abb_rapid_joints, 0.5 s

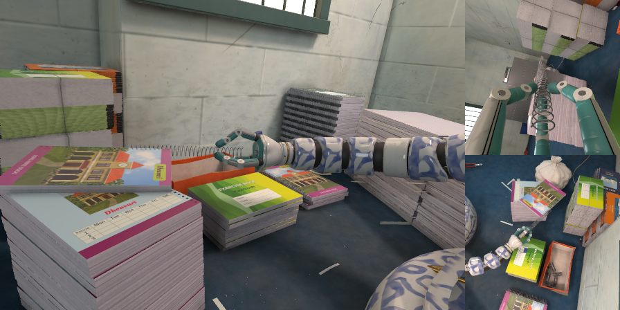R joints -22 1 15 17 132 -17 87, 693 66 244, 45 89 0, -23 12 -97, 19, tips 0 -18 146, 15 9 145, -14 8 145. Torso joints 47. Camera 140 490 480, 73 -61 -33, -61 -78 9
MoveAbsJ [-22.4,1.3,15.1,17.5,131.9,-17.4,87.4], vmax, fine, tool0;
g_MoveTo 18.7;
Set_thumb [0.0,-17.9,145.7];
Set_index [15.3,9.2,144.8];
Set_middle [-14.4,7.8,144.9];
Set_torso [46.9];

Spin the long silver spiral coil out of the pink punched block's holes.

MoveAbsJ [-13.1,1.7,10.5,18.4,118.1,-18.7,26.4], vmax, fine, tool0;
g_MoveTo 3.7;
Set_thumb [0.0,-7.3,140.8];
Set_index [3.7,1.7,139.0];
Set_middle [-3.0,2.1,139.1];
